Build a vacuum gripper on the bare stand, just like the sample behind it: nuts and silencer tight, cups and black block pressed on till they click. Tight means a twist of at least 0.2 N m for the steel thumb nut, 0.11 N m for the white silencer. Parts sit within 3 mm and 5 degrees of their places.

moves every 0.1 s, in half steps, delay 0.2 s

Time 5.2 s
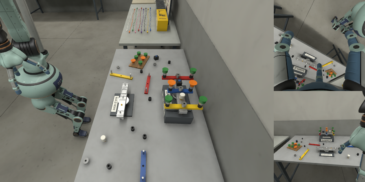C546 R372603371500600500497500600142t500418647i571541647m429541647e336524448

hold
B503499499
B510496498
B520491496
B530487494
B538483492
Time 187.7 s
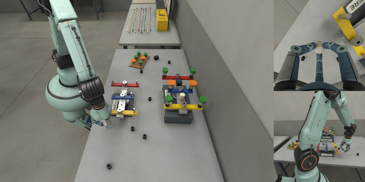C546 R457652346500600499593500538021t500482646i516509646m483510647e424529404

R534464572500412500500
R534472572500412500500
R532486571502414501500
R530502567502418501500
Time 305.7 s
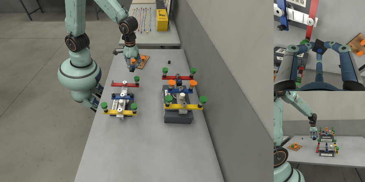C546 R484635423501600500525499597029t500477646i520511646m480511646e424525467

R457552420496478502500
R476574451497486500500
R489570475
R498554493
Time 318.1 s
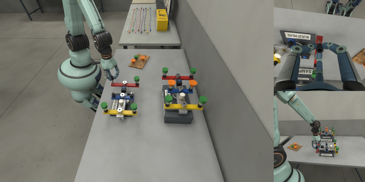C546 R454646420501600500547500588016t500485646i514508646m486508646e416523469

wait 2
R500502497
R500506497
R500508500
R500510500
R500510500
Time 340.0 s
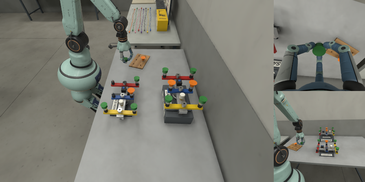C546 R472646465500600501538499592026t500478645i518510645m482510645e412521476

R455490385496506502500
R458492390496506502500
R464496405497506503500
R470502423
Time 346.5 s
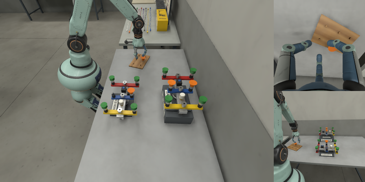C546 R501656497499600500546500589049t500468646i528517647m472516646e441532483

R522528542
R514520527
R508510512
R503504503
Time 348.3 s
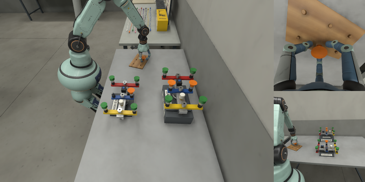C546 R507674508500600500546500589039t500472646i523513646m476514645e455543490

Rt500503501i498499501m501499502
Rm503498501
Rt500505500m504498500
Rt500505500i496498500m505497500
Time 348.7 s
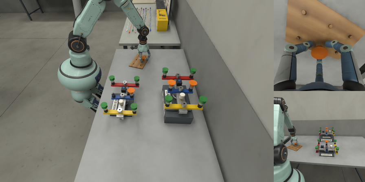C546 R507674508500600500546500589035t500475647i521512647m477513647e455543490

Rt500505500i496498500m505497500
Rt500505500i496498500
Rt500505500i496497500m505497500
Rt500505500i496497500m505497500
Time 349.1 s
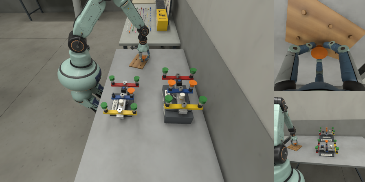C546 R507674508500600500546500589023t500481647i517510647m482510647e455543490

Rt500505500i496497500m505497500
Rt500504498i495498498m505497497
Rt500511494i485492491m515491491
Rt500519489i477487483m523486483
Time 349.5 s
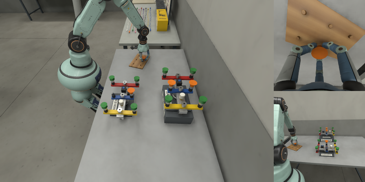C546 R507674508500600500546500589017t500484647i515509647m485509648e455543490

Rt500521488i474485481m526485481
Rt500520489i476486483m525485482
Rt500519489m524486483
hold
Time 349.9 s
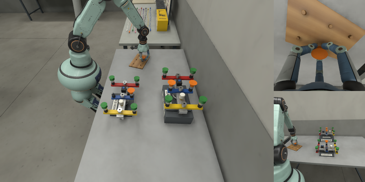C546 R507674508500600500546500589012t500486646i513507645m488508645e455543490

hold
hold
R500484500
R498464493
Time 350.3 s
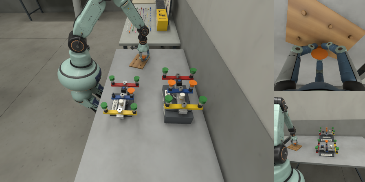C546 R507674508500600500546500589013t500486646i513507645m488508645e455543490

R487446469
R474438440
R466440415
R458450400499500502500
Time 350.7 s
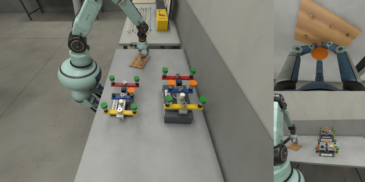C546 R505665503501600500546500589014t500486646i514507645m487508646e450539488

R456458391i475488483m523485483
R455464388
R454468386
R454472386
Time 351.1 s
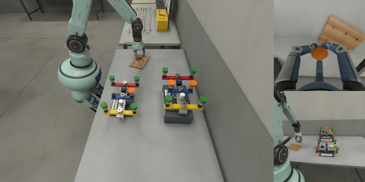C546 R495653478501600501546499589014t500486646i514507645m487508646e433528477

R454476384
R454480384
R452482385
R452484382
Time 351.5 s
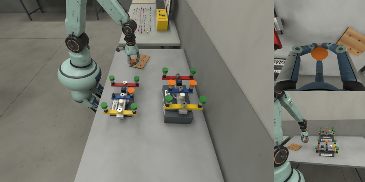C546 R484648453501600501546499589014t500486646i513507645m487508646e424525472

R454484384
R454488384
R453490381
R453492381
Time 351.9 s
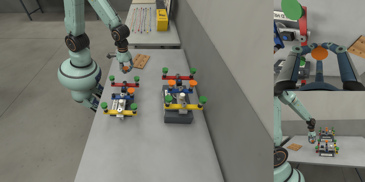C546 R473644427501600501546498589014t500486646i513507645m487508646e422524468

R454498386
R456500393
R463504410
R472510430497502503500
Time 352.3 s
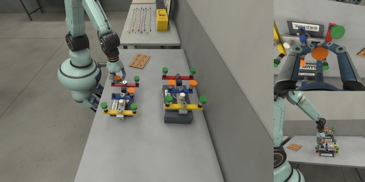C546 R463643403501600501546499589014t500486646i513507645m487508646e424527459

R481514453
R492514472
R496508486
hold
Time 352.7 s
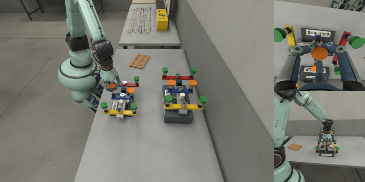C546 R459646392500600501547499588014t500486646i513507645m487508646e425529452

hold
hold
hold
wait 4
R500502500
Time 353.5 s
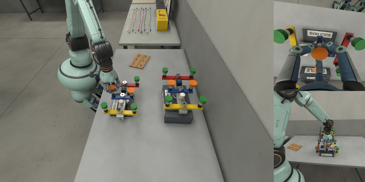C546 R458646391499600500547500588014t500486646i513507645m487508646e426529451

R500506503
R500508503
R500508500
R500510500
R500510500
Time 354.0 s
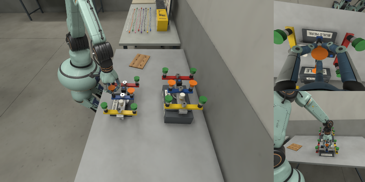C546 R458647391499600500547500588014t500486646i513507645m487508646e426530451

R500510500
R500510500
R500510500
R500510500i474488483m523484483
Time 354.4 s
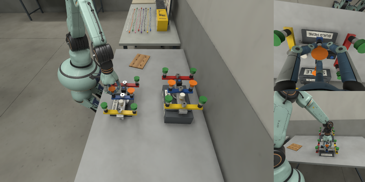C546 R458650391499600500547500588014t500486646i513508645m487508646e427530450

R500508500
hold
hold
Rt500522487i472486480m527483480
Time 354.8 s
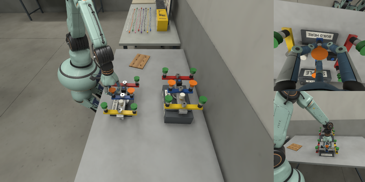C546 R458651391499600500547500588014t500486646i513508645m486508646e427531449

Rt500524485i470484477m529482477
R500504500t500525484i469484476m530481476
R500506500
R500510500
R500516500
R500520500
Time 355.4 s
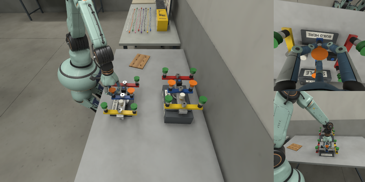C546 R458651391500600500547500588013t500486645i513508645m487508646e427531449

R500522500t500524485i470482477m531482476
R502522501
R502520501
hold
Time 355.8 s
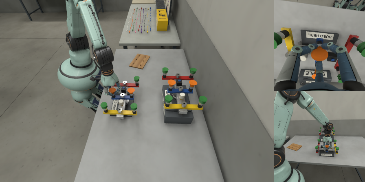C546 R458652391500600500547500588013t500487645i513507645m487508645e428531448

hold
R500508500t500512494i484491491m517490490
R500500500t500501500i499500500m501500500
R500500500t500498500i502501500m499501500
Rt500496500i503502500m497502500
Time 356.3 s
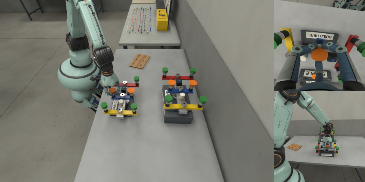C546 R458652391500600500547500588014t500486645i513507645m486508646e428531448

R500500500t500489500i509505500m491505500
Rt500482500i515509501m485508500
Rt500486501i512507501m488507501
Rt500493501i507504501m494504501
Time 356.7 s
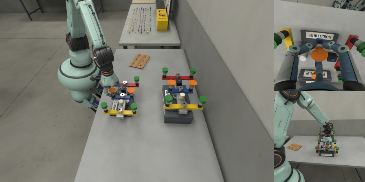C546 R458652391499600500547500588035t500474646i522512646m478513646e428531448

R500498500
R500494500
R500474500
R500448500
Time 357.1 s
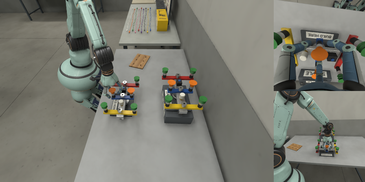C546 R458652391499600500547500588050t500467647i528516646m471517647e427531449

R494416501
R490392502t500494500i505503500m495502500
R487392503t500487500i511507500m489506500
R485410503i510506500
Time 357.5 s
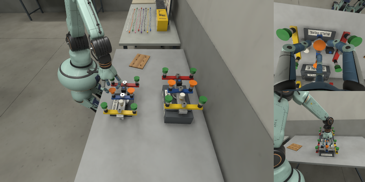C546 R457634391500600500547500588052t500466647i529517647m471517647e421526457

R483440502
R486468501t500498500
R492488501
R497496500500498500500
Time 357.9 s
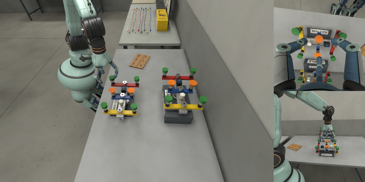C546 R454620392500600500547500588074t500455647i539522647m461523647e417524463

hold
hold
hold
hold
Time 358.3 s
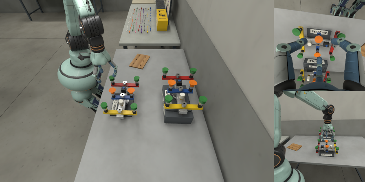C546 R454619392500600500546500589074t500454647i539523647m461523647e417523464

hold
hold
hold
hold
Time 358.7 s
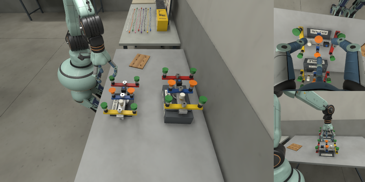C546 R454619392500600500546500589074t500454647i539523647m461523647e417524464

hold
hold
hold
hold
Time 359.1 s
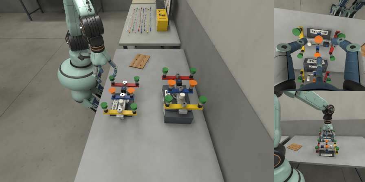C546 R454619392500600500546500589074t500454647i539523647m461523647e417524464

done
